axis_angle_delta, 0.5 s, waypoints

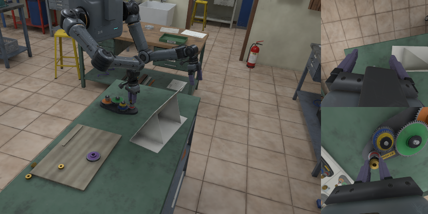R 324 -19 88, 0 0 -100, -100 10 0, 26. L 609 311 226, 34 0 -94, 0 -100 0, 94. Base. Camera 1355 -1163 1031, -48 69 -54, 79 61 8

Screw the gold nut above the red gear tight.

right position: 0.0 -0.1 0.1; rotation: 0.00 0.00 -1.00 23.5; gripper: 4.1
left position: 0.0 0.0 0.0; rotation: 0.23 0.97 0.07 0.2
